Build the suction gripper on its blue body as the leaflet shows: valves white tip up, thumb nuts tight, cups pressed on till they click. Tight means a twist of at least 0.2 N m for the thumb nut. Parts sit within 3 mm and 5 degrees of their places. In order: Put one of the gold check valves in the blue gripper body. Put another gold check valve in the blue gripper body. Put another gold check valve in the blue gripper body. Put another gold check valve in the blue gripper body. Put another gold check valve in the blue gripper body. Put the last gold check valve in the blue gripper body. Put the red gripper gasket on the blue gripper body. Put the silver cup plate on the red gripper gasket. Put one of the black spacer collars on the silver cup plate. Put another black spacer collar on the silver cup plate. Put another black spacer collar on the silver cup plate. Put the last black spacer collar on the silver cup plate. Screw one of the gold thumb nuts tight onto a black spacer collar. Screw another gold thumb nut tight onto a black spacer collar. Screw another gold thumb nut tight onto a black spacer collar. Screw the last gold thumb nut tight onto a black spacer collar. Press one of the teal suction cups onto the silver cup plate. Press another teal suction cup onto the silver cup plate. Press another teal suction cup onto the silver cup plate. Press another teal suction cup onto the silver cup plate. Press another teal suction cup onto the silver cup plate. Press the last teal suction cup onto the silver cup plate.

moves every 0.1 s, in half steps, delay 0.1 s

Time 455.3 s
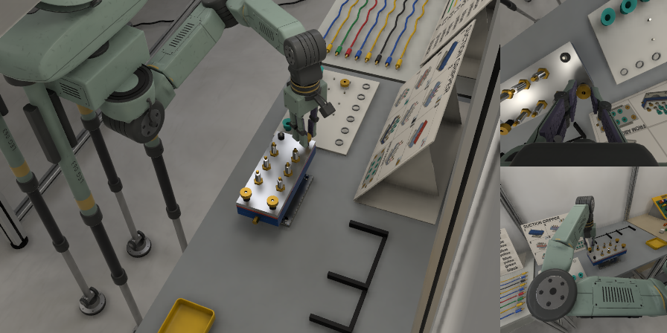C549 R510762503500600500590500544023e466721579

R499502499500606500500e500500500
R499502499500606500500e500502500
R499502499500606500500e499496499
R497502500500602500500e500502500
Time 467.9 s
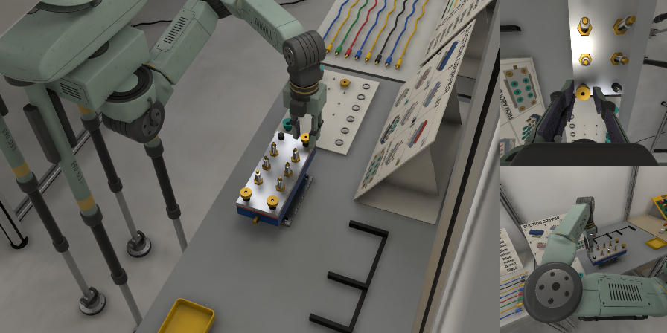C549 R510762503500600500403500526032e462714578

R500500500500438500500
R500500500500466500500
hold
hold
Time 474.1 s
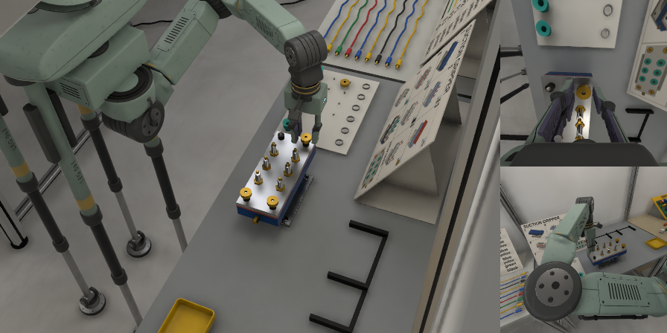C549 R510763503499600500598501481032e462714578

R500498500501390499500e497494500
R500500500500392500500e499500501
R499500501500390500500e499500501
R501500501500388500500e501504501
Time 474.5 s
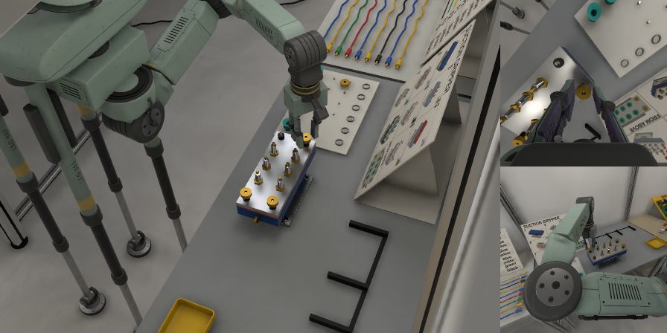C549 R510763503500600500581500559032e462714579

R500500500500390500500e497494500
R500502500500390500500e497496500
R499500501500392500500e500502500
R499500501500390500500e500500500
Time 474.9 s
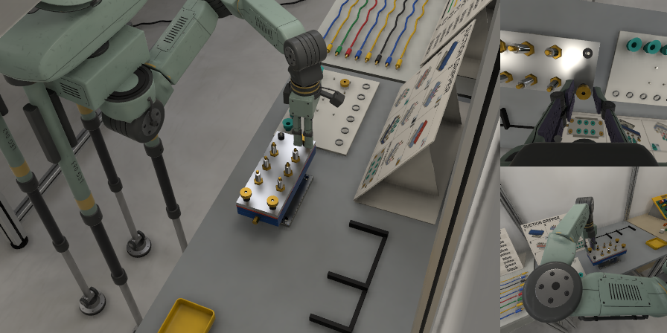C549 R510763503500600500512500599032e461714579

R500500500501392501500e506504497
R499500499501390501500e504504499
R499500499500392500500e503506500
R500500500500390500500e497494500
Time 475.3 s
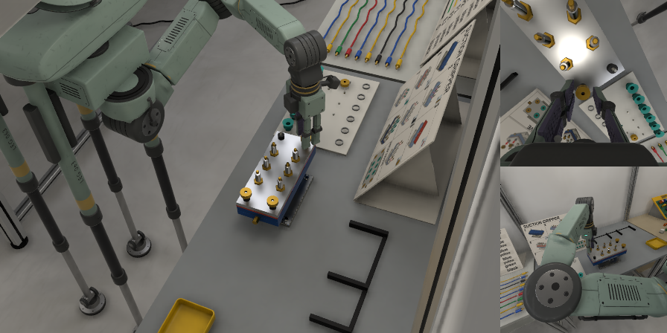C549 R510763503499600500436500577032e462714579

R500500500500392500500e499496499
R500500500500396500500e501502499
R499500499500412500500e504510502
R500500500500436500500
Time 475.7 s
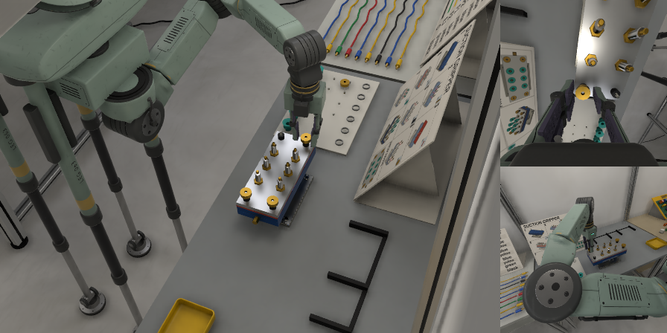C549 R510763503500600500400500509032e462714579

R500500500500466500500
R500500500
hold
R500500500500502500477
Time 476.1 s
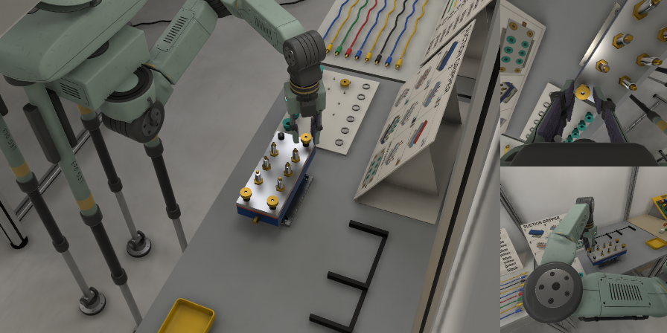C549 R510763503500600500401500487032e461713579

hold
hold
hold
hold
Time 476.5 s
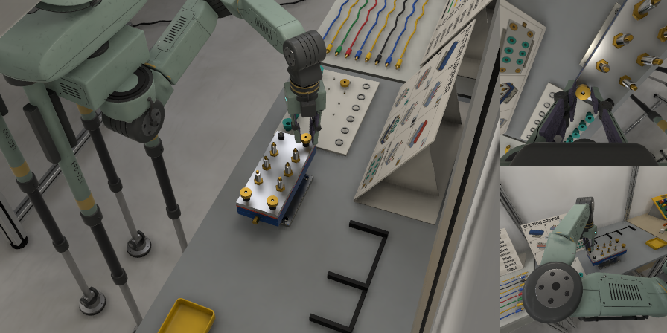C549 R510763503500600500401500488024e461713579

hold
hold
hold
R500500500500526500500
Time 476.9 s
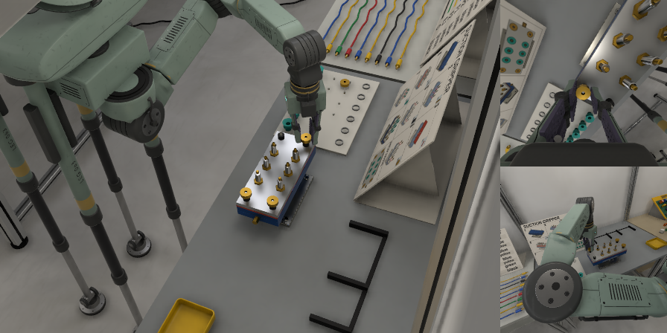C549 R510763503500600500401500488023e461713579

R500500500500556500500
R500500500500582500500e521540502
R500500500500598500500
R500500500500608500500e514528501
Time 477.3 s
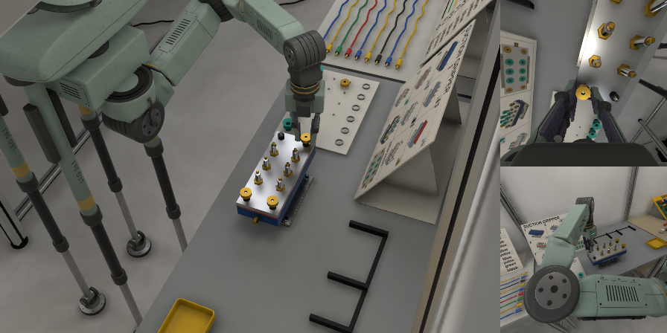C549 R510763503500600500406500534023e465720579

R500500500500610500500e506512500
R500500500500608500500e500500500
R500500500500610500500e500500500
R500500500500610500500e500500500
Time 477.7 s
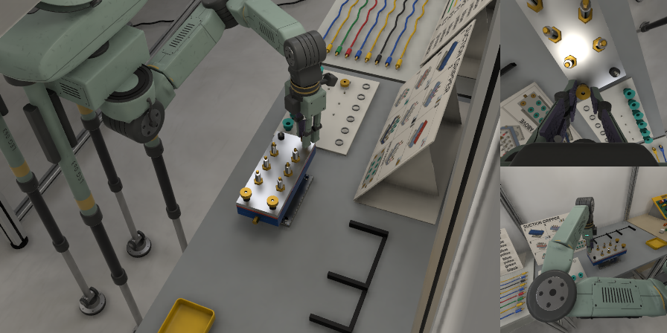C549 R510763503500600500460500592023e466722579

R500500500500608500500e503506500
R500500500500610500500e500500500
R500500500500610500500e500500500
R499500499500610500500e494488500
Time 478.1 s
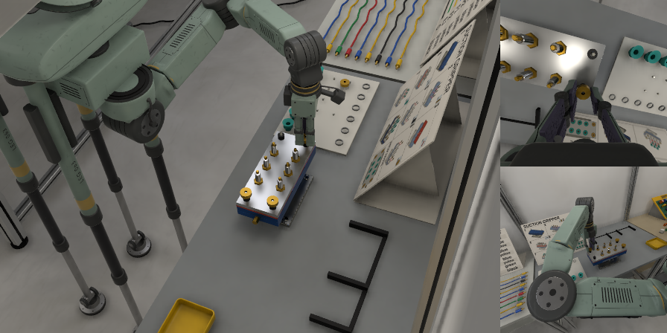C549 R510763503500600500539500592023e466722579

R499500499500610500500e500500500
R499500499500608500500e500498500
R499500499500608500500e503506500
R499500499500608500500e500500500
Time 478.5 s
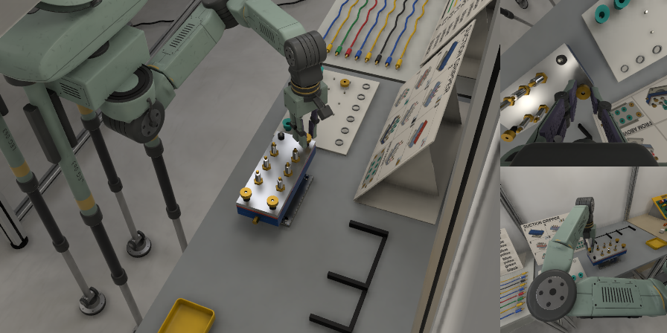C549 R510763503500600500594500534023e466722579

R499500499500608500500e503506500
R499500499500608500500e497494500
R499500499500608500500e503502497
R497500500500610500500e500500500
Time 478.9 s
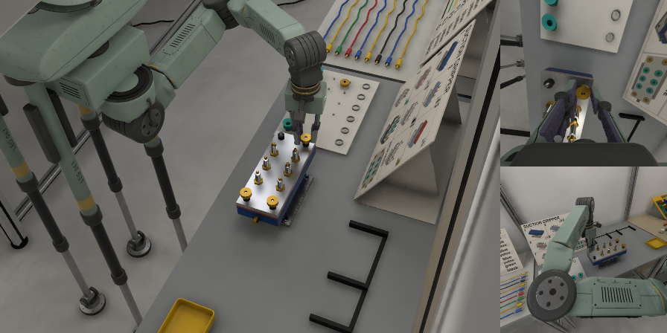C549 R510763503500600500589500455023e466722579

R497500500499610501500e503506500
R497500500500608500500e499498499
R497500500500610500500e503508500
R497500500500610500500e499500501
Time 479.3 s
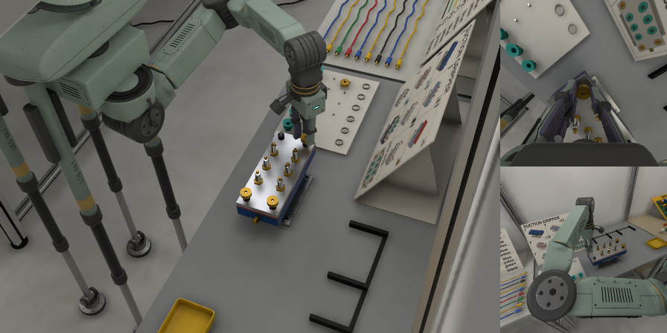C549 R510763503500600500529500404023e466722579

R497500500501612501500e503504500
R497500500501610501500e500494497
R499500501500606500500e501502499
R499500501500586500500
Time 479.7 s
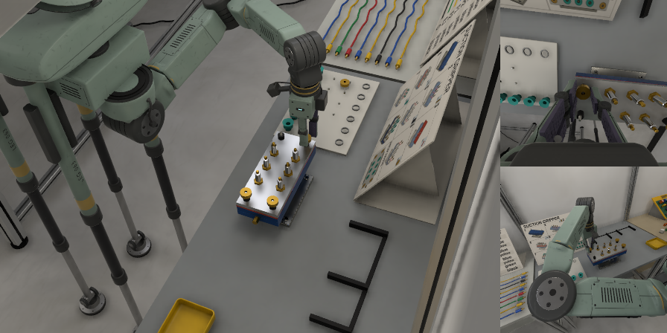C549 R510763503500600500450500413023e466722579

R499500501500564500515
R500500500500534500509
R500500500500512500500
hold
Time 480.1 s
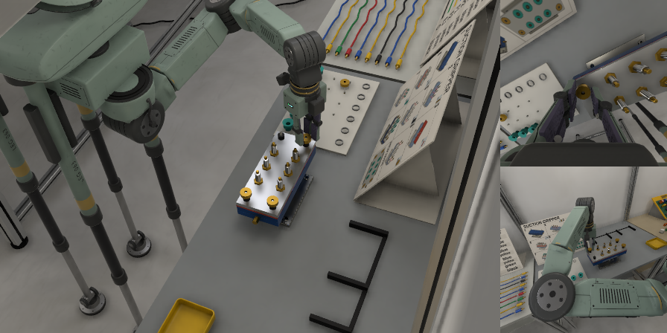C549 R510763503500600500420500440031e468726579

hold
hold
R500500500500472500500
R500500500500444500500
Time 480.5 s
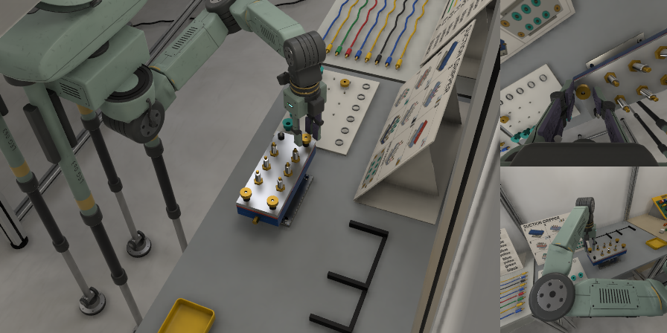C549 R510763503500600500425500434032e467725579

R500500500500420500500e483462499
R500500500501402501500
R500500500500394500500
R500500500500392500500
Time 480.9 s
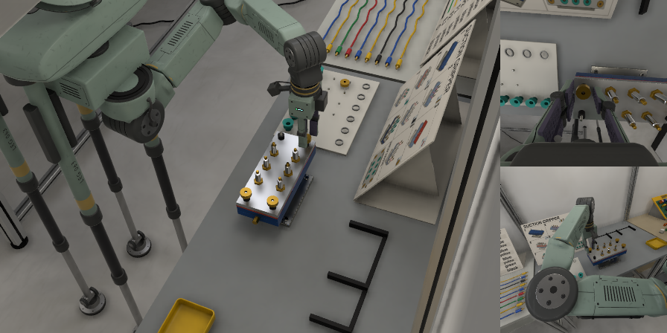C549 R510763503500600500483500401032e464717579

R500498500500392500500e487476498
R500498500500396500500e496494501
R503500500500394500500e501504501
R501500501500394500500e499500501
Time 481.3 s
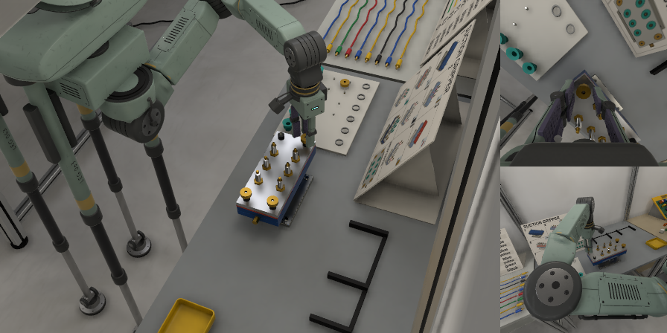C549 R510763503500600500559501420032e462714578

R500500500500394500500e499500501
R500500500500392500500e501506501
R500500500500394500500e499502501
R500500500500396500500e499498501
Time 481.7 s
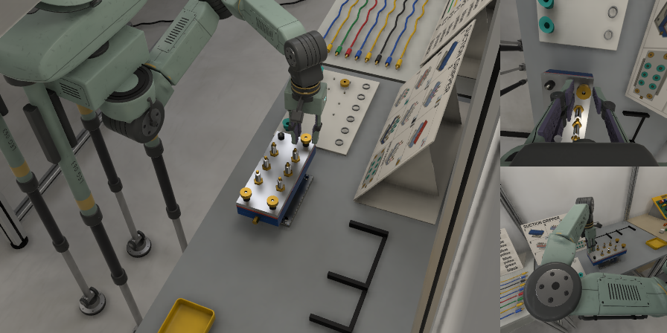C549 R510763503499600500599501487032e462714578

R500500500501396499500e499494499
R500502500500392500500e501506501
R500500500500394500500e497498500
R499500501500394500500e500500500
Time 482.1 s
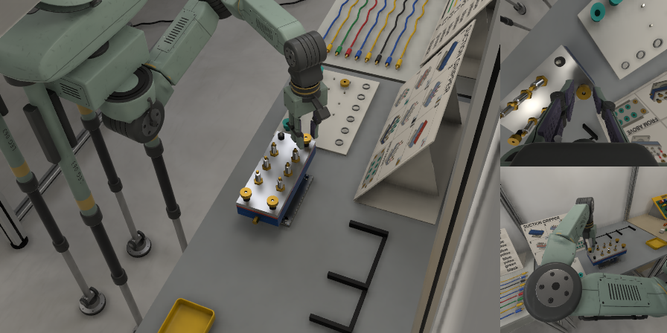C549 R510763503500600500579500561032e462714578

R499500501500392500500e500500500
R500500500500394500500e501504501
R500500500500394500500e499496499
R500500500500392500500e500500500
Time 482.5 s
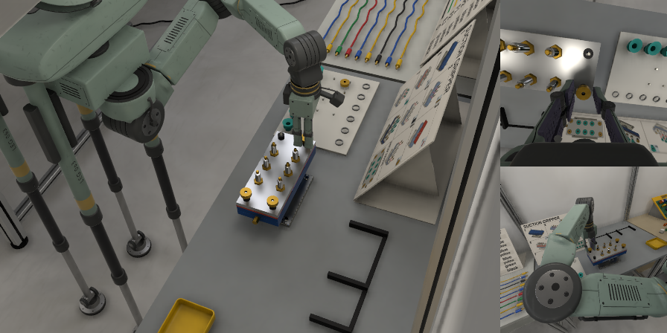C549 R510763503500600500511500599032e462713579

R499500501501394501500e503504500
R500500500500394500500e500500500
R500500500500394500500e499498499
R499500499500396500500e499496499
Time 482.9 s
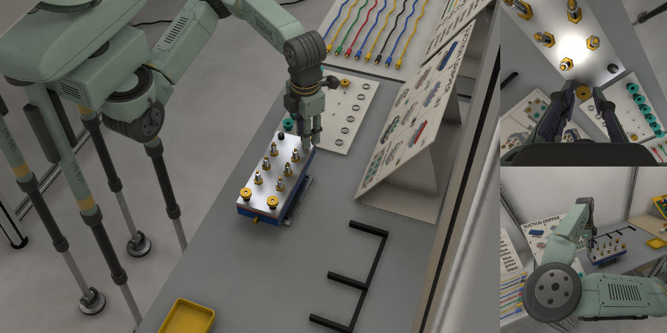C549 R510763503500600500436500577032e461714579

R499500499500416500500e499496499
R500500500500440500500e506510500
R500500500500468500500
hold
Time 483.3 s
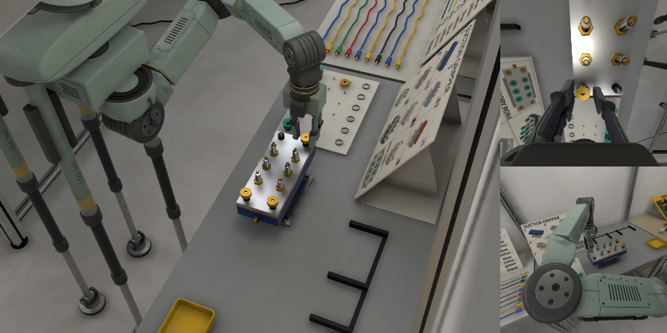C549 R510763503500600500408500539032e462714579

hold
R500500500500500500477
hold
hold
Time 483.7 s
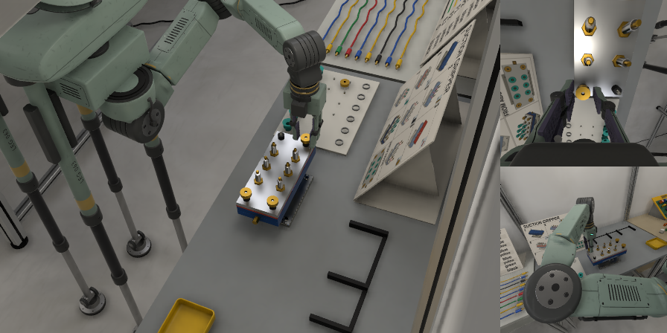C549 R510763503500600500408500539028e462714579

hold
hold
hold
hold
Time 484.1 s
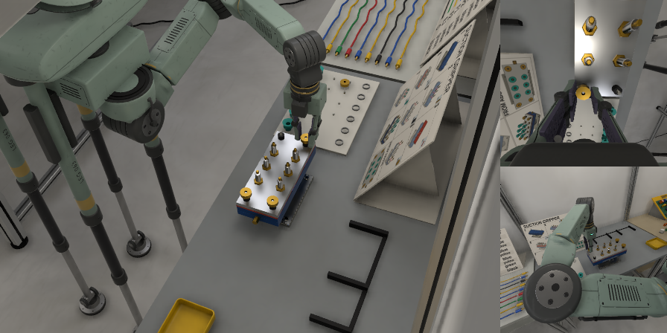C549 R510763503500600500408500539023e462714579

hold
hold
hold
R499500501500526500500e510518502
R499500501500554500500
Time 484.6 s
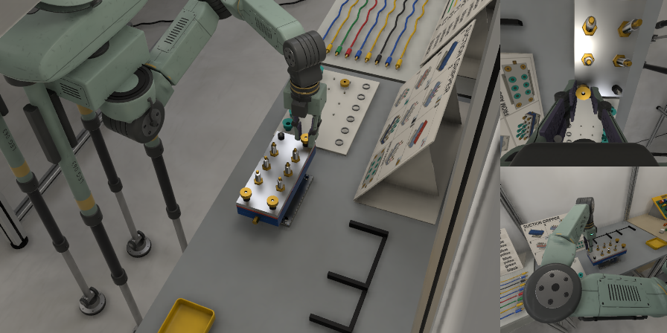C549 R510763503500600500411500545023e463716579

R500500500500578500500
R500500500500596500500
R500500500500602500500e508518500
R500500500500606500500e504508499
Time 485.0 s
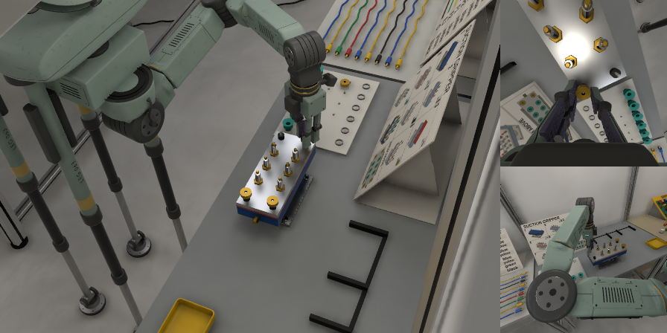C549 R510763503500600500457500590023e465722579

R500500500500606500500e499496499
R500500500500602500500e501502499
R500500500500602500500e499494499
R500500500500602500500e501500499
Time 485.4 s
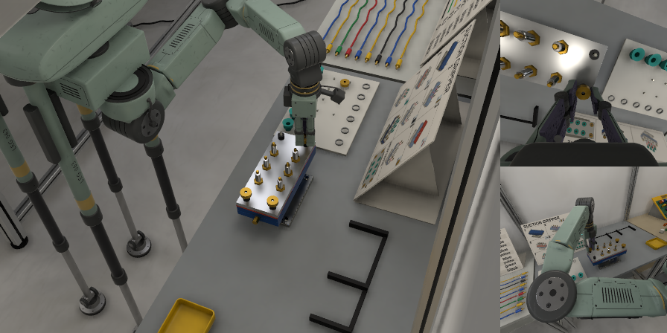C549 R510763503500600500534500594023e465721579

R500500500500602500500e499494499
R500500500500604500500e503506500
R499500499500604500500e499494499
R499500499500602500500
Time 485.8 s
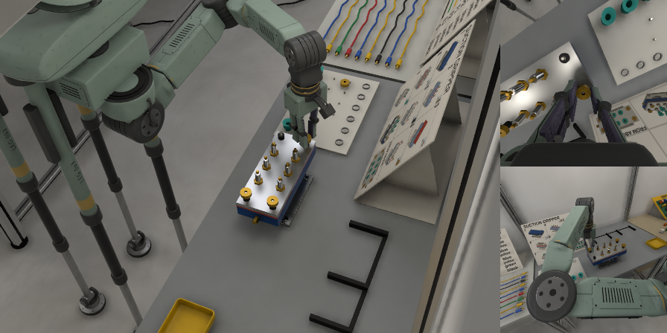C549 R510763503500600500590500544023e465721579

R499500499500606500500e501502499
R499500499500604500500e501502499
R500500500500604500500e499494499
R499500501500604500500e501500499
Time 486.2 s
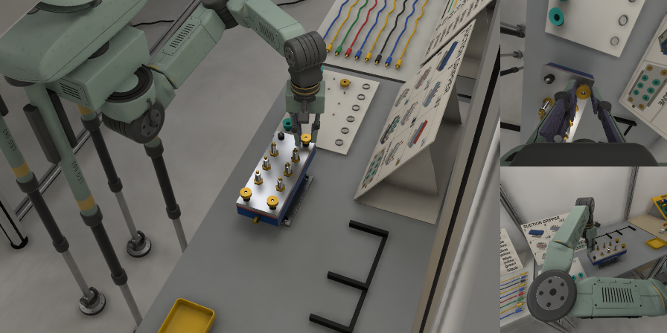C549 R510763503500600500595500469023e466722579

R500500500500608500500e500498500
R500500500500606500500e501502499
R501500501500608500500e500500500
R500500500500608500500e501502499
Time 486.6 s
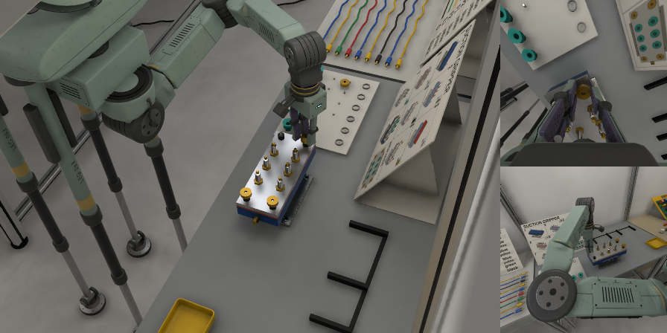C549 R510763503500600500545500411024e466722579

R497500500500606500500e499494499
R500500500500606500500e501500499
R501500499500604500500
R499500499500602500500e504508499
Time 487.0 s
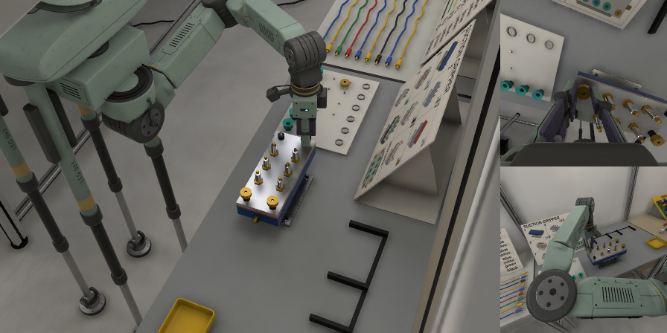C549 R510763503500600500470500405024e467723579

R499500501500584500500e497494500
R500500500500560500500
R500500497500534500500
hold
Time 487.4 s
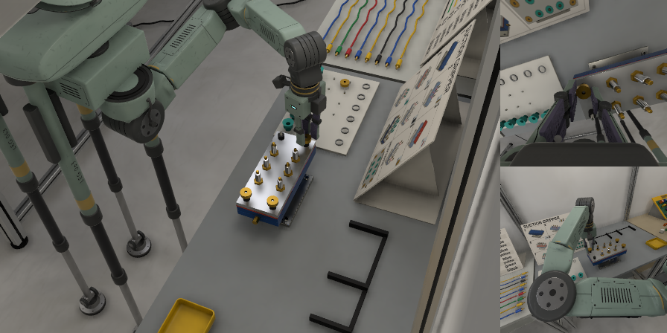C549 R510763503500600500431500428024e467724579

R499500499
hold
R499500499500502500515
R499500499500502500512
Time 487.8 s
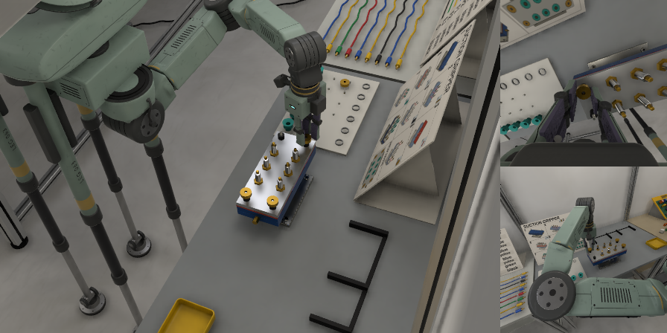C549 R510763503500600500430500429024e467724579

hold
hold
hold
hold
R500484500
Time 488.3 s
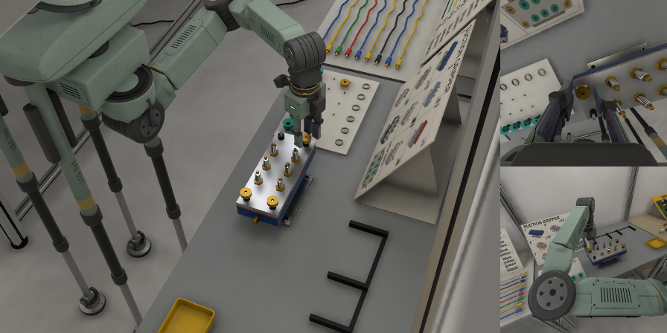C549 R510763503500600500429500429036e467724579

R503468506500494500500
R513470532500478500500
R526482561500458500500
R536502581500440500500e458494531
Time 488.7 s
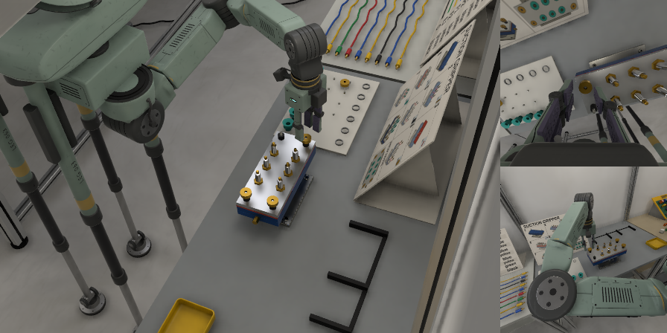C549 R512758507500600500438500422036e463721581

R541518592500428500500e453496532
R542526600500424500500e456500529
R541526598500426500500
R542528600501424499500
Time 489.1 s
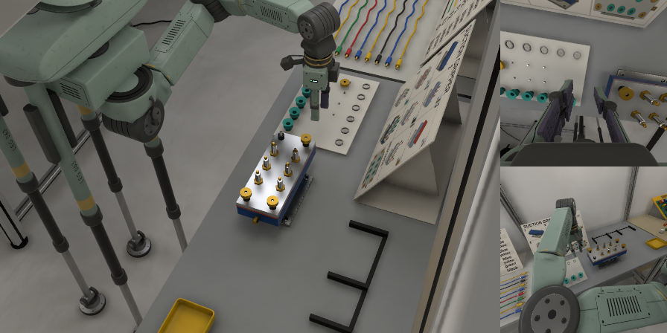C549 R520761527499600500486500401036e454721587

R541528595501426499500
R541528595501426499500
R542530597501424499500
R540528594501426499500
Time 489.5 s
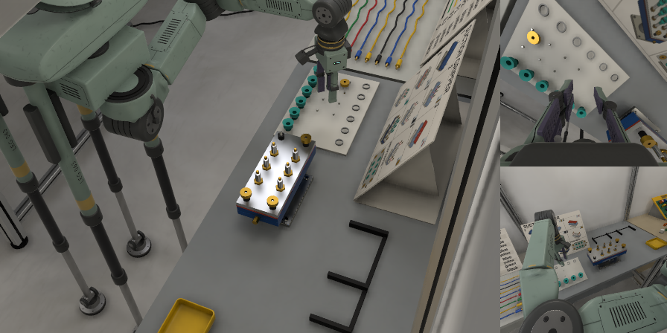C549 R529767548499600500541500409036e451723590

R541528595501426499500
R537526585501434499500
R533524575501442499500
R527520559501458499500
